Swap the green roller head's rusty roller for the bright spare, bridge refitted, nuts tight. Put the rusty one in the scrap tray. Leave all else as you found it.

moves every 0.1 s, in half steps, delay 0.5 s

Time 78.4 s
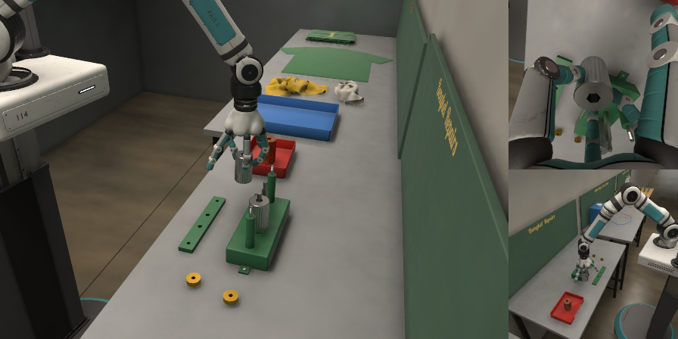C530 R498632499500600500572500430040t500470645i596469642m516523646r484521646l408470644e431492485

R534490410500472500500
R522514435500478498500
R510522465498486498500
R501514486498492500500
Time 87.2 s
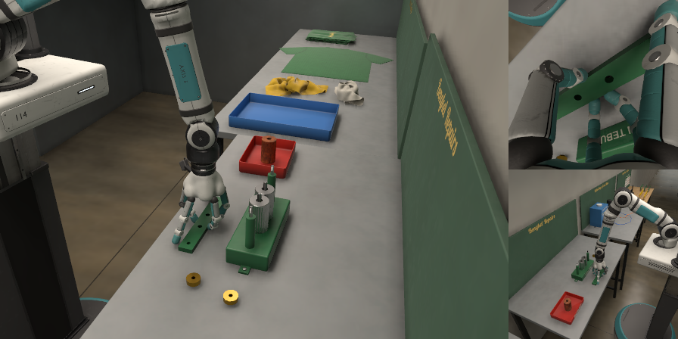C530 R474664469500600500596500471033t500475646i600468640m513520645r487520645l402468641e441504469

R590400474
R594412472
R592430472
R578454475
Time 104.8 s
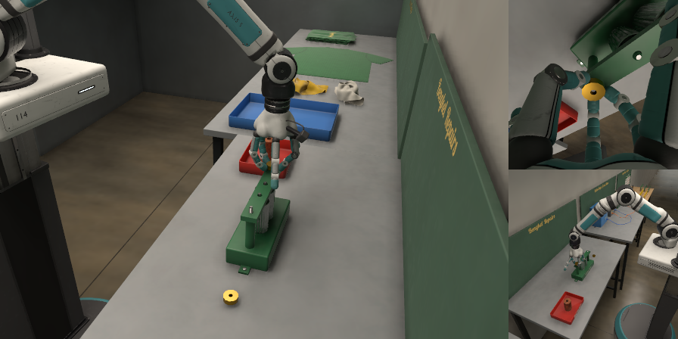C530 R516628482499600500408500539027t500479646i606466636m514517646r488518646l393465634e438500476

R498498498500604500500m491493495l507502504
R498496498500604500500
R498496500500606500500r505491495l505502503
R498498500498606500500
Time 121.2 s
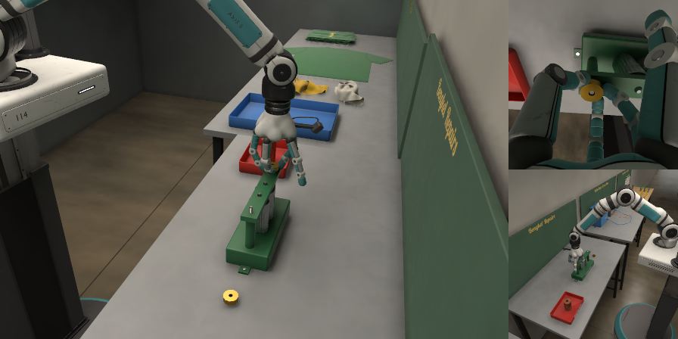C530 R516629481500600500407500463025t500480645i591470645m515511645r494522645l410471645e438500475

Rt500493500i507498496m502508500r494504500l493497496
Ri511497493m502509500r493503500l487496492
R496498498t500495501i514495490m501506501r494502501l485495491
Ri512496490l488496491
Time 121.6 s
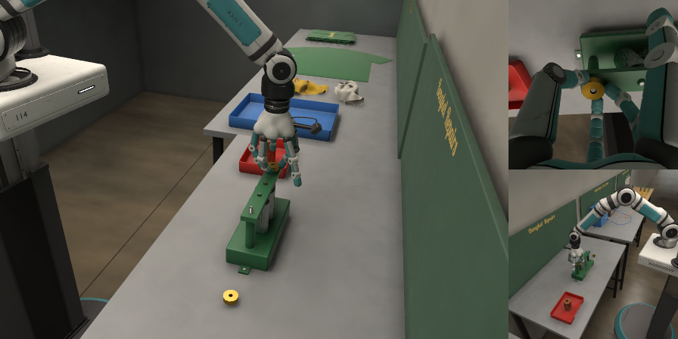C530 R516628482500600500404500472030t500478646i593470644m518515646r491522646l409471644e438499476

Rl490497492
Ri506498495m499501500r499500500
Rr499500500
Rl498499498
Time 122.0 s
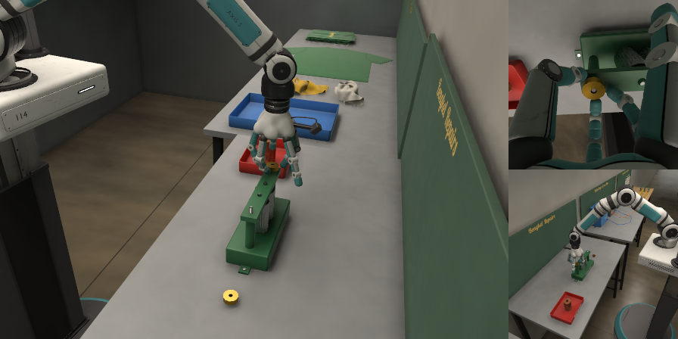C530 R516628482500600500404500472041t500472646i599468641m518522646r486525646l403469641e438499476

R498492498
R498480498
R496456498500486500500
R494424496500462500500
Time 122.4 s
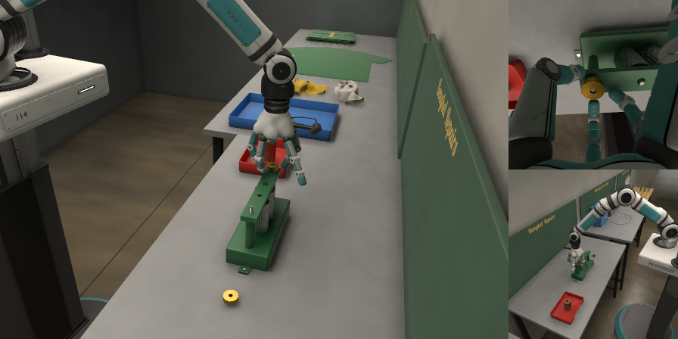C530 R516628482500600500404500472045t500469647i610464631m519525647r483525647l389464631e438499476

R493398487500440500500
R490384473500424500500
R485386453500414500500
R479396430500412500500
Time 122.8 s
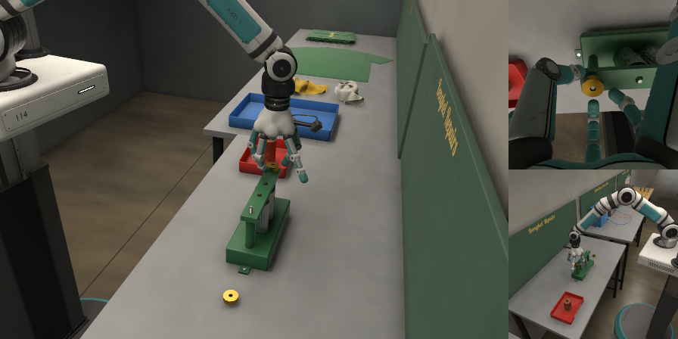C530 R516626482500600500404500470045t500469647i613463629m518525647r482525647l388463629e438499476

R474420412500414502500
R469450400500416502500
R467478392500418502500
R467502390500418500500
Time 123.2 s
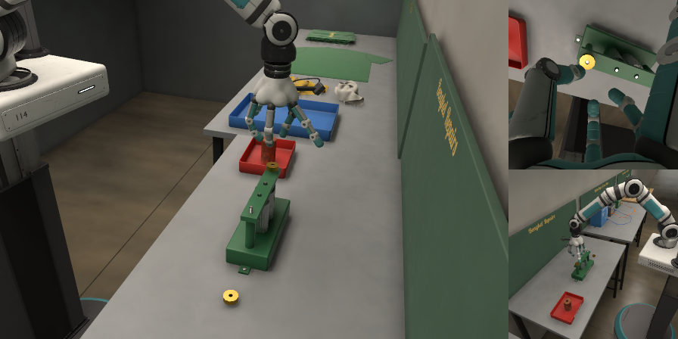C530 R515603477500600500429500429045t500469647i613463629m518525647r482525647l388463629e429488474

R467524392500418500500
R467542396500418500500
R467556400500416500500
R470570406498416500500
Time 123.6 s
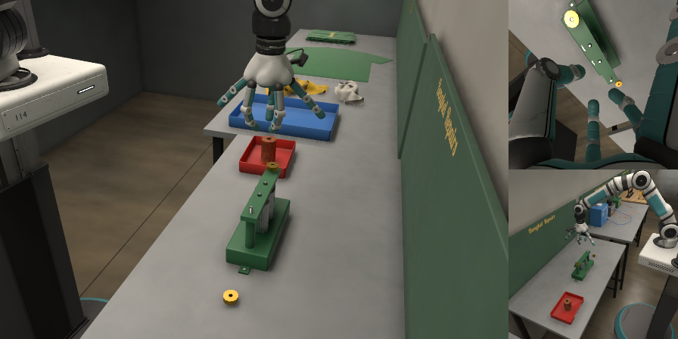C530 R510590461500600500479500402045t500469647i613463629m518525647r482525647l388463629e419479467

R472580414498416500500
R475592422500414500500
R477602430500412500500
R480610441498410498500
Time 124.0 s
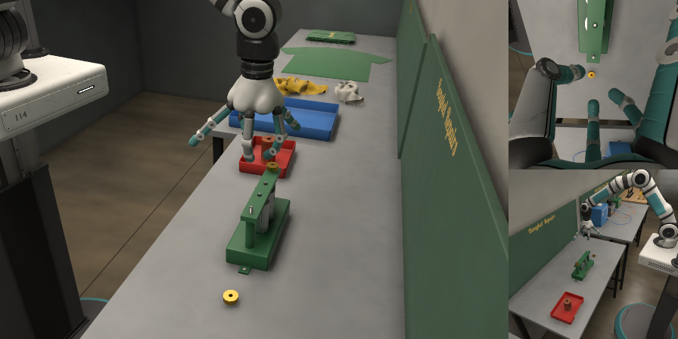C530 R502596434500600501547501412045t500469647i613463629m518525647r482525647l388463629e418479457

R483614451498410498500
R486616465500414500500
R492614475500418500500
R495592486498432498500
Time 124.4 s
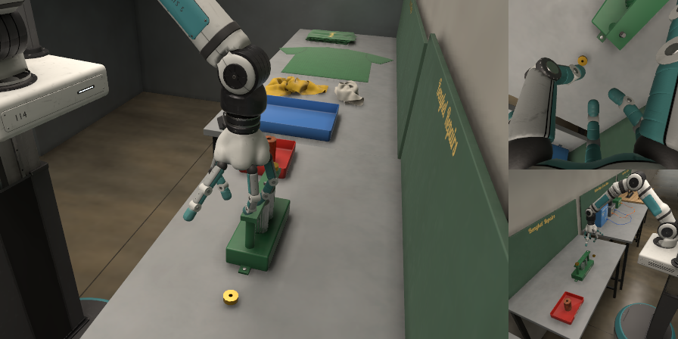C530 R497615416499600501591501458045t500469647i613463629m518525647r482525647l388463629e423486447

R496564494498452498500
R496532500500474498500
hold
R498498500
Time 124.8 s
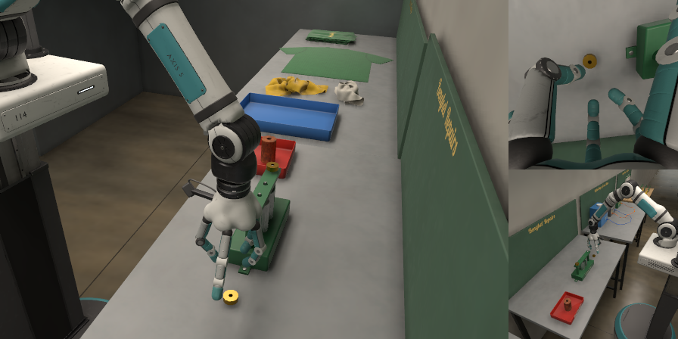C530 R494640406499600501597501522045t500469647i613463629m518525647r482525647l388463629e432500438

hold
hold
hold
hold
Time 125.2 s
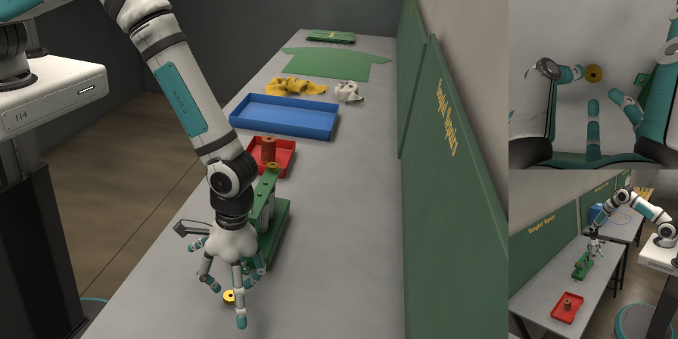C530 R494653405500600500586500551045t500469647i613463629m518525647r482525647l388463629e436511434

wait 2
R498522500t500503500m498497500r502497500
R496546500t500502499m499498499r501498499
R496550500t500507498i498501502m497495498r503495498l503501503
R498538500t500502500i500500499m499498500r501498500l499500500
R498520500t500503499i499500500m498497499r502497499l501500501
Rt500498501i501500499m501501501r499501501l499500499
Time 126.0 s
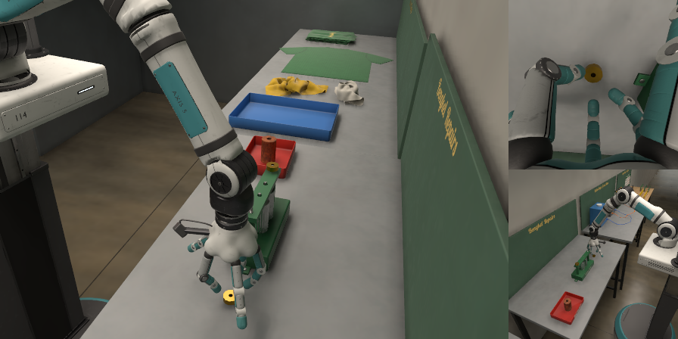C530 R494653405500600500586500551045t500469647i613463629m518525647r482525647l388463629e436511434

Rm500501501r500501501
Rt500499501m500500501r500500501
Rt500504500m498497500r502497500
Rt500504500m497496500r503496500
